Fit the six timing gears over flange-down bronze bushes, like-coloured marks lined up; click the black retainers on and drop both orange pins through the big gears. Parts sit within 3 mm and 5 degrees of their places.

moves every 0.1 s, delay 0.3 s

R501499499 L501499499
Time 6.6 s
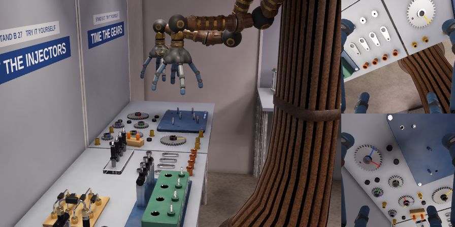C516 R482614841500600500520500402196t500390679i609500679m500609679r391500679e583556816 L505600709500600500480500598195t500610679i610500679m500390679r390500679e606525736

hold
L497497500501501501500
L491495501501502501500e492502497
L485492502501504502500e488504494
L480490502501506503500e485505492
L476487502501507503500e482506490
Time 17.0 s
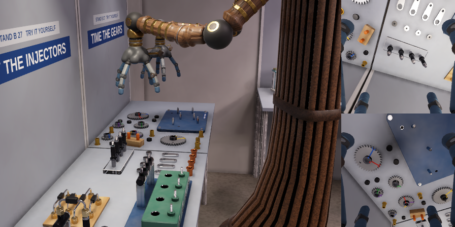C516 R482614841500600500520500402196t500390679i609500679m500609679r391500679e587544836 L460597692500600500584500445195t500610679i610500679m500390679r390500679e542534628

R512490469500509500500t500511500i489500500m500489500r511500500 L538498473t500489500i489500500m500511500r511500500
R515488464500510500500t500508500i489500500m500489500r511500500 L546498468t500492500i489500500m500511500r511500500
R516488461500510500500t500505500i489500500m500489500r511500500 L550498466t500495500i489500500m500511500r511500500e542523477
R515488463500510500500t500505500i489500500m500489500r511500500e505508489 L548498467t500495500i489500500m500511500r511500500
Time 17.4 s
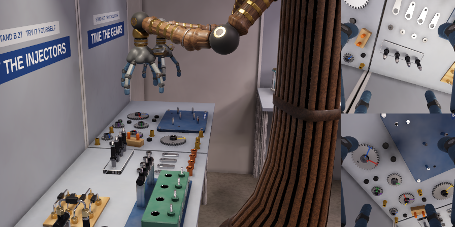C516 R484612834500600500512500401180t500400679i600500679m500600679r400500679e588546834 L467596686500600500584500445180t500600679i600500679m500400679r400500679e548538623

R513489465500509499500t500506500i489500500m500489500r511500500e503493512 L545499469t500494500i489500500m500511500r511500500
R512491469500508499500t500507500i489500500m500489500r511500500e500483525 L542499472t500493500i489500500m500511500r511500500
R512491471500508499500t500508500i489500500m500489500r511500500e499484523 L539499474t500492500i489500500m500511500r511500500
R512491472499507499500t500508500i489500500m500489500r511500500e497486518 L538499474t500492500i488500500m500512500r512500500e540516502
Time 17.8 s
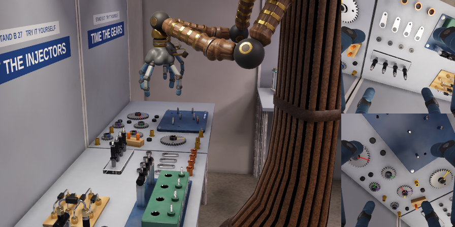C516 R490606818499600500496500400160t500408679i587500679m500587679r413500679e594552826 L488595672499600501584502445160t500592679i587500679m500413679r413500679e568549613

R511491473499506500500t500509500i489500500m500489500r511500500e495487517 L535499475t500491500i488500500m500512500r512500500e537514503
R510491475499506500500t500509500i489500500m500489500r511500500e493487516 L532499477t500491500i488500500m500512500r512500500e528504490
R509492476499506499500t500509500i488500500m500488500r512500500e491487514 L531499478t500491500i488500500m500512500r512500500e520494472
R510492474499506499500t500509500i488500500m500488500r512500500e489486515 L533499476t500491500i488500500m500512500r512500500e518484456
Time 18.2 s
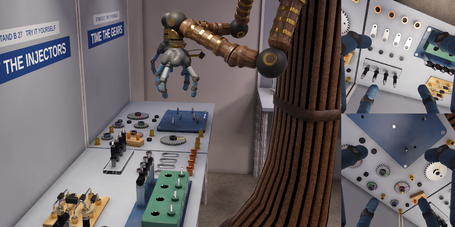C516 R495603805500600501484501401137t500418679i574500679m500574679r426500679e594546835 L504594661499600501584502445137t500583679i574500679m500426679r426500679e589558611

R511491471500507500500t500510500i488500500m500488500r512500500e487484516 L537499473t500490500i488500500m500512500r512500500e519476443
R512489468500508500500t500511500i487500500m500487500r513500500e483483517 L541499470t500488500i488500500m500512500r512500500e526475447
R514489467499509500500t500512500i487500500m500487500r513500500e479481516 L544499469t500488500i487500500m500513500r513500500e536480460
R514489466499509500500t500512500i487500500m500487500r513500500e476480515 L546498469t500488500i487500500m500513500r513500500
